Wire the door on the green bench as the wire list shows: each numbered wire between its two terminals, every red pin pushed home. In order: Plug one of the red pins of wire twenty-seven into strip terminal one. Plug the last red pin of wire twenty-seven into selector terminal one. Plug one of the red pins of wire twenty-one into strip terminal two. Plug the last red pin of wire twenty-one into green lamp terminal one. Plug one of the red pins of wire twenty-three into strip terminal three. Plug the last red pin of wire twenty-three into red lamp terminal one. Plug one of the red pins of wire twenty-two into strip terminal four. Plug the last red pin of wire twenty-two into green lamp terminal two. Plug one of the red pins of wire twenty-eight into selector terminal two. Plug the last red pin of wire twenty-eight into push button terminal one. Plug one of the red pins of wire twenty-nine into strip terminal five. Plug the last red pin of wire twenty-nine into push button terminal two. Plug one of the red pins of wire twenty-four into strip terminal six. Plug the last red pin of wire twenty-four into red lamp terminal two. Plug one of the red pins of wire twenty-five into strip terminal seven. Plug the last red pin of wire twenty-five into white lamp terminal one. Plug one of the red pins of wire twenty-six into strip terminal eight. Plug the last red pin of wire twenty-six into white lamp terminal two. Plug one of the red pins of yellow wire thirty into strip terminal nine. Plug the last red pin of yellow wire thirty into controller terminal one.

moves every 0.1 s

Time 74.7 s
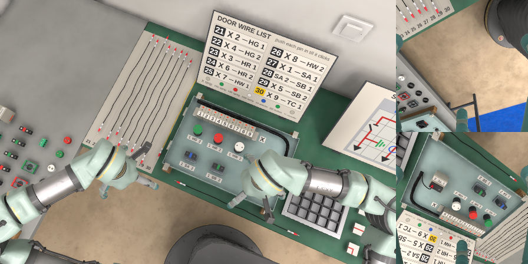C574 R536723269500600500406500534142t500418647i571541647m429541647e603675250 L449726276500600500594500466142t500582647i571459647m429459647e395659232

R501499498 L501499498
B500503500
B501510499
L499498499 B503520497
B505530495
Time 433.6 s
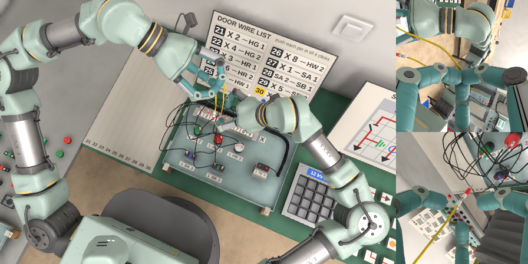C574 R518719319446580525502532405037t500473633i523513632m477513632e588686246 L510654313578553466563431536000t500506634i506496634m494497634e400650319

R487515505t500502500i499499500m501499500
R486512505t500504498i493496497m507495497
R490507503t500498500i501500501m499500501
Rt500499501i502501502
hold
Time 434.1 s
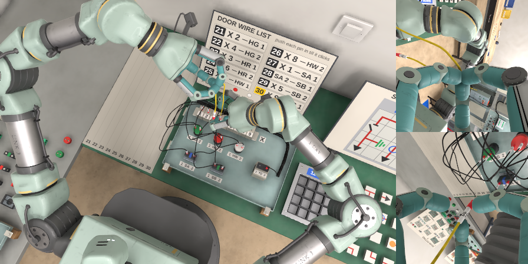C574 R514724321446580526502532405030t500475632i520511632m480511631e587689249 L509654313578553466563431536000t500506634i506496634m494497634e400650319

Ri502501501m498502501
Rm499501501
R499499498t500501500i499500500
R498499497t500506498i493496497m506496497e499497501
R498499496t500504500i497498500m503498500
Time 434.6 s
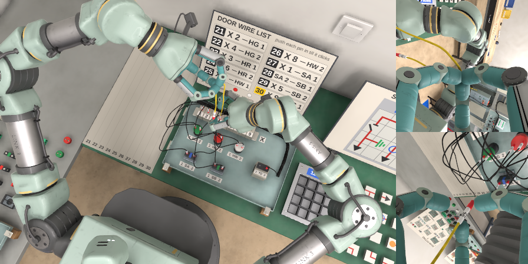C574 R514724321446580526502532405030t500477632i520512632m480512632e587688249 L510654313578553466563431536000t500506634i506496634m494497634e400650319

Rt500504500i496498500m504498500
Rt500503501i497498502m503499502
Ri496498501m504498501
Rt500504500i496497500m504498500
Rt500504500i495497500m505497500
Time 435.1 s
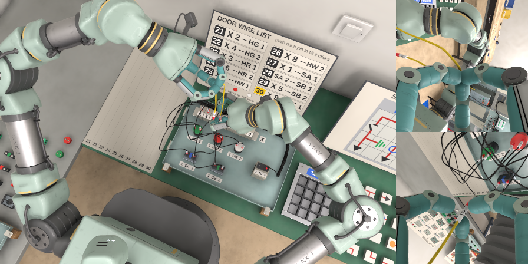C574 R514724320446580526502532405017t500483633i514508633m486509633e587688249 L510654313578553466563431536000t500506634i506496634m494497634e400650319

Rt500504500i495497500m504497500
Rt500504500i495497500m504497500
Rt500505500i495497500m505497500
Rt500505500i495497500m505497500
Rt500500499i497498499m501499499
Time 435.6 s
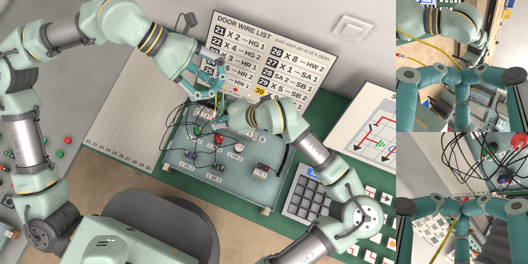C574 R514724320446580526502532405003t500489633i507504634m491505634e587688249 L510654313578553466563431536000t500506634i506496634m494497634e400650319

Rt500507494i490495491m510494491
Rt500514488i483490482m518489481
Rt500518486i479488477m522486476
R501500499500500499500 L500500499
R511505501498500496500 L504509502
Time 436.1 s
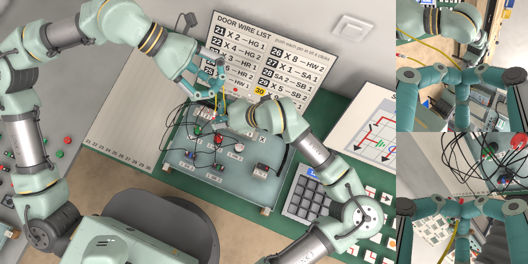C574 R514724320446580526502532405000t500490632i505503631m493505632e587688249 L510654313578553466563431536000t500506634i506496634m494497634e400650319

R523511503496500492500i480489479 L508521506
R538517505493500487500 L514535511
R547522507491500483500 L517543515
R552526508491500480500 L518550517
R551529507491500480500 L516553516
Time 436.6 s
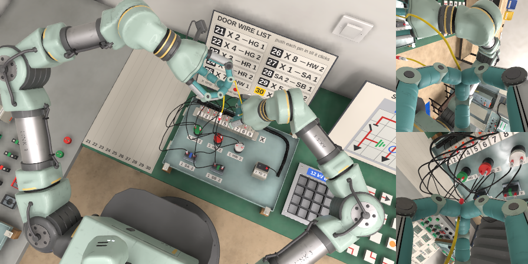C574 R530733322462591517508522403000t500490632i505503631m493505632e585683250 L516669318578553466563431536000t500506634i506496634m494497634e404658324

R543532506492500483500 L510555514
R532535504494501487500 L502556511e500532513
R520540502496500490500 L492559509e491533511
R511542500497500493500 L484560508e483534509
R505544500498500495500m521484476 L479561506
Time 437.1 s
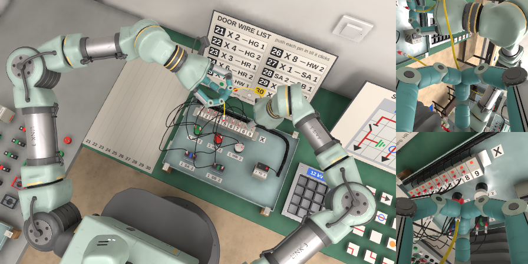C574 R545750324481598508511511401000t500490632i505503631m493505632e583686254 L516695324578553466563431535000t500506634i506496634m494497634e402672329

R503543500498500496500 L477560506
R502540499 L479555505
R502533499499500497500 L482547504
R501521499 L489529502
hold
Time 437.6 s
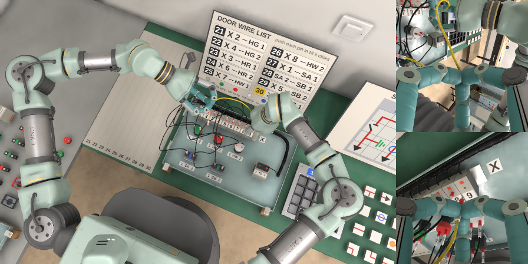C574 R546767325486599506511507401000t500490632i505503631m493505632e581694257 L508719327578553466563431536000t500506634i506496634m494497634e393686331

hold
hold
hold
L499499499
L499499499
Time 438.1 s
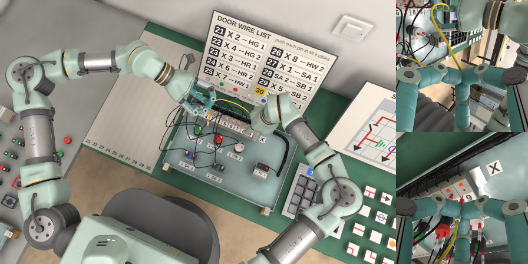C574 R546767325486599506511508401000t500490632i505503631m493505632e581694257 L508719327578553466563431536000t500506634i506496634m494497634e393686331

hold
R500502499t500517486i480489480m521483475
R501506499500500501500
R501509499
R500509499
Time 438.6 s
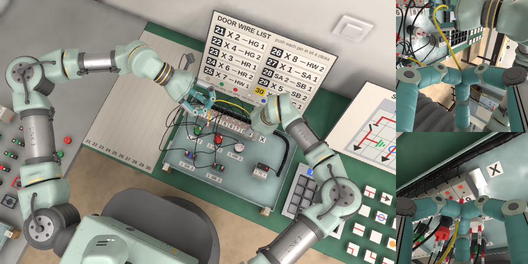C574 R547769325485599506511507401000t500490632i505503632m493505632e581696257 L508719327578553466563431536000t500506634i506496634m494497634e393686331

R499506498
R498504498
R497503497
R497503497
R497503497
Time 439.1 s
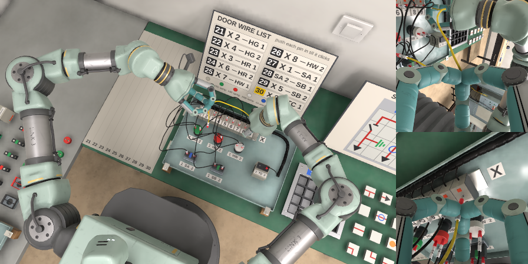C574 R546772324485599506511508401000t500490632i504503631m492505632e581697257 L508719327578553466563431536000t500506634i506496634m494497634e393686331

R499504498t500517485i481490481m521483474
R499506499
R500508499
R500511499499500500500
R500515499
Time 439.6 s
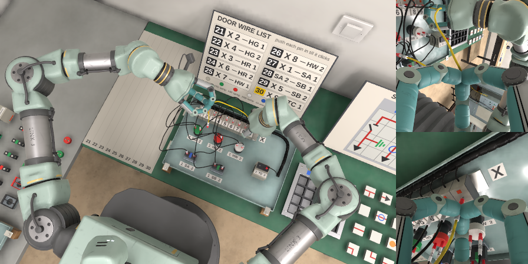C574 R546773325485599506511508401000t500490632i504502631m492504632e581698257 L507719327578553467563431535000t500506634i506496634m494497634e393686331

R500516498i482490483
Ri480489478m523487477
hold
hold
R499505498499500500500t500512491i485491486m517490485
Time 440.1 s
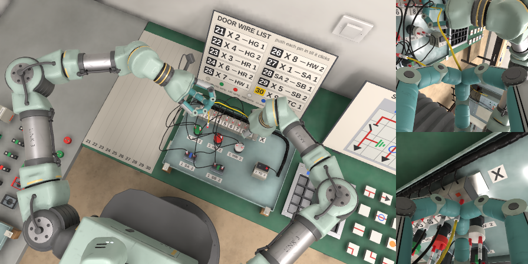C574 R546775325485599506511508401000t500490631i505502630m492504631e581699258 L507719326578553467563431535000t500506634i506496634m494497634e393686331

R499500498t500504498i495497497m506497497
R499498498t500499500i501500500m499500500
Rt500497500i502501500m498501500
R499498498t500496500i503502500m497501500
R499496498t500495500i505503500m496502500
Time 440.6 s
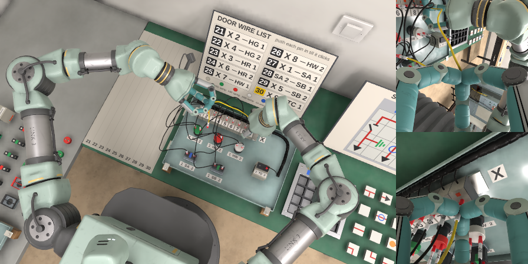C574 R546775325485599505511507401004t500487632i506503630m491505632e581699257 L508719327578553466563431536000t500506634i506496634m494497634e393686331

R500485498t500490501i512507502m491505501
R501474498t500493501
R502463499i508505502m494504501
R503458497500500501500 L502498498
R506453496501500503500t500491501i509505500m492505500 L512493496
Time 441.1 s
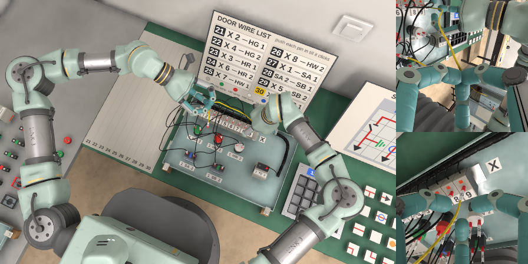C574 R547764324485599506511507401026t500478633i518510633m482511633e582693256 L508719327578553466563431536000t500506634i506496634m494497634e393686331

R511450494502500505500i508505500 L524486494
R517447490504500507500t500494500 L538479490
R521447484504500509500 L547476488
R525451474505500511500 L552476484
R528458465505500512500 L554479482e554484498
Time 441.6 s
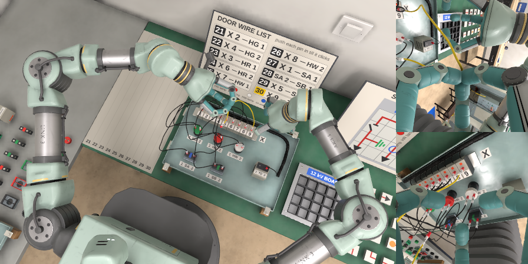C574 R552744321476596510510513401043t500470633i526515633m475515633e589684245 L521712324578553466563431535000t500506634i506496634m494497634e408680332

R529468455505500512500 L553484478e553485495
R529476450505500511500 L553489475
R529482446505500511500 L550496470
R527484447505500511500 L548502467
R520487451505500512500 L543507463
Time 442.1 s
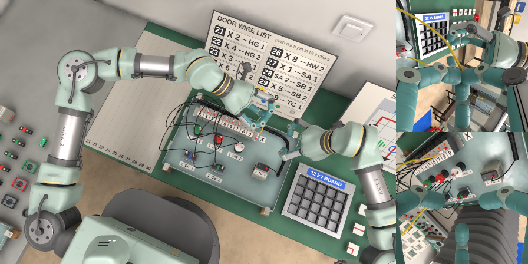C574 R565731301459590518507522403043t500470633i526515633m474515633e600686217 L545708314577553466563431535000t500506634i506496634m494497634e431674329

R510491459505500512500 L539510462
R495497477504500510500 L531511466
R484503494503500507500 L523510473
R483504504 L513505484
hold
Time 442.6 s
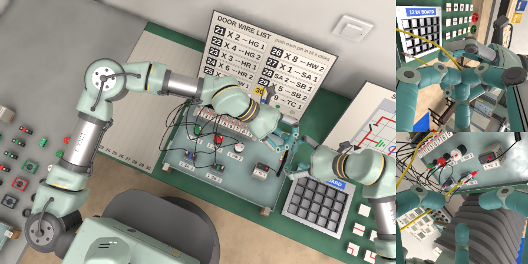C574 R566730289446581524502530405043t500470633i526515633m474515633e602690205 L562712298578553466563431535000t500506634i506496634m494497634e445673324

hold
hold
hold
hold
hold
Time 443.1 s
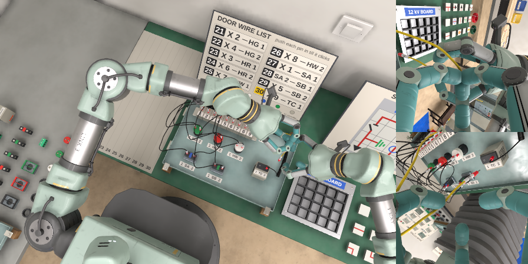C574 R565730289446581524502530405043t500470633i526515633m474515633e602691205 L562712298578553466563431535000t500506634i506496634m494497634e446673324

hold
L497499500
hold
hold
hold
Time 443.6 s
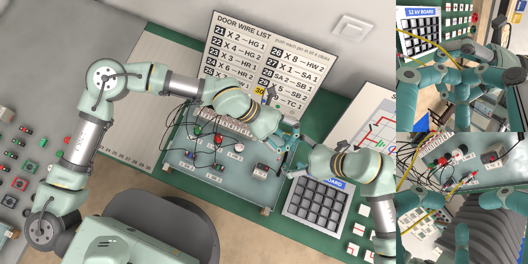C574 R565730289446581524502530405043t500470633i526515633m474515633e602691205 L562713298578553466563431536000t500506634i506496634m494497634e446673324

hold
hold
hold
R498508503497500501500t500502500 L498498499
R498518506495500502500t500507498i493496497m507496497e499503515
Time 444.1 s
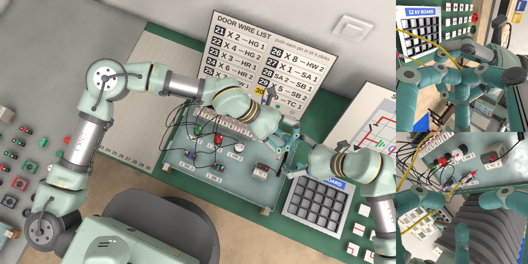C574 R565730289446581523502529404043t500471633i526515633m474515633e602691206 L562713298578553466563431535000t500506634i506496634m494497634e446673324

R497526508492500502500t500504500i497498500m503498500e498505521
R496527509492500502500t500505498i494496497m506496497e497504524
R493525508494500501500t500511494i486492491m514492491
R490519507496500501500t500501499i497498499m503498499
R487514504t500496503i504503504m496503504
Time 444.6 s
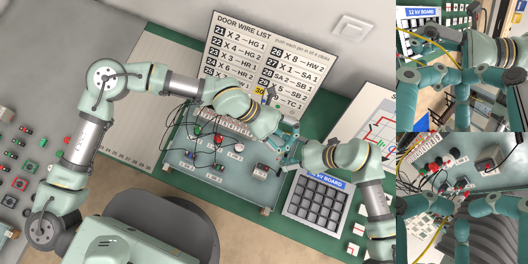C574 R564742293443581515502519402017t500482628i514508627m486508627e601693214 L562713299578553466563431536000t500506634i506496634m494497634e446673324

R486511503m492505506 L498498498
R489507502i505503503
R494502501
hold
hold
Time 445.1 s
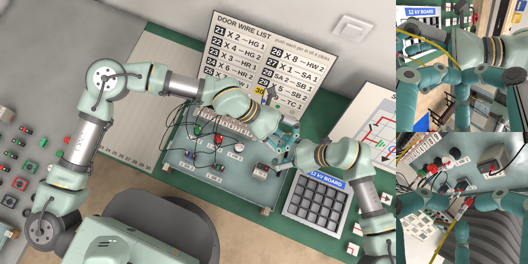C574 R560745294443581514501519402033t500475633i522513632m479513632e601694215 L562712298578553466563431536000t500506634i506496634m494497634e446673324

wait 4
R497498500
hold
hold
hold
R497499499t500503500i497498500m502498500
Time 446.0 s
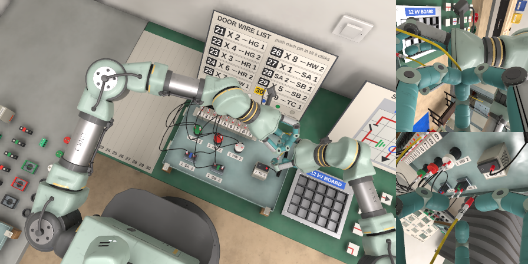C574 R560745294443581514501519402034t500475633i522513632m479513632e601694215 L562712298578553466563431536000t500506634i506496634m494497634e446673324

R496501499t500505498i495497498m505497498
Rt500504500i498499500m502499500
Rt500504500i496498500m504498500
Ri497498501m503498501
Rt500503500m504498500
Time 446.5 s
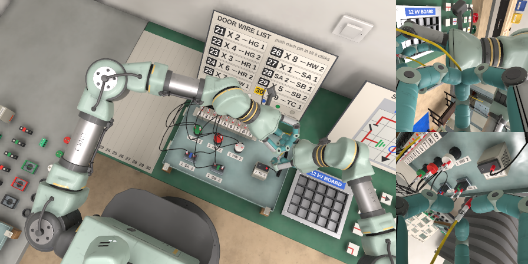C574 R559746294443581514501519402022t500481633i517510632m483510632e601695215 L562712298578553466563431536000t500506634i506496634m494497634e446673324

Rt500503500i496498500m504498500
Rt500504500i496498500m504498500
Rt500504500i496498500m504498500
Rt500504500i496497500m504498500
Rt500504500i496497500m504497500
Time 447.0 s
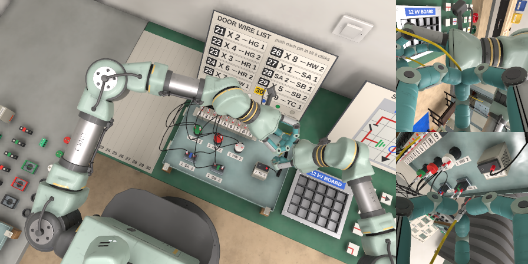C574 R559746294443581514501519402010t500487633i511507633m489507632e601695215 L562712298578553466563431536000t500506634i506496634m494497634e446673324

Rt500504500i496497500m504497500
Rt500505500i496498500m504497500
Rt500499500i495498500m499500500
Rt500504497i494497496m506496495
Rt500512491i486492487m516491486
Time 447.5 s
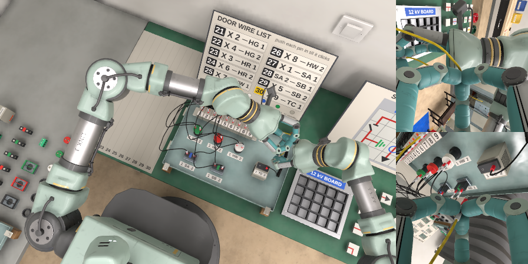C574 R559746294443581514501519402003t500489633i506504633m491505633e601695215 L562713298578553466563431536000t500506634i506496634m494497634e446673324

Rt500518485i481489478m523487477
R498499499500501499500t500517485i480488477m523486476 L498499499
R495500499498506496500t500514489i483490483m519488481 L495503501500502500500
R492502498496512493500t500512491i486492486m517489485 L491508503500503500500
R490503497494517491500 L488512505500504500500
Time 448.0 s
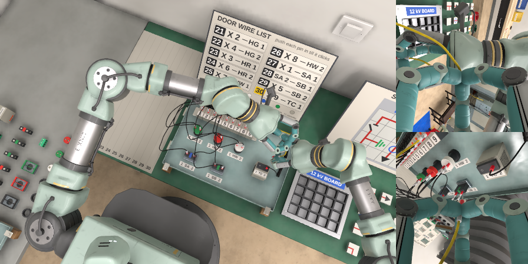C574 R558747294447583516496517401000t500491632i506503632m492505632e601694215 L561714299577553465563431534000t500506634i506496634m494497634e445675325

R489503496494519490500 L487513504500504499500
R490503496494519489500 L487513504500504499500
R490503496494519489500 L488514504500504500500
R490504497494519489500 L488515505500504500500
R489505497493519490500 L488516505500504500500
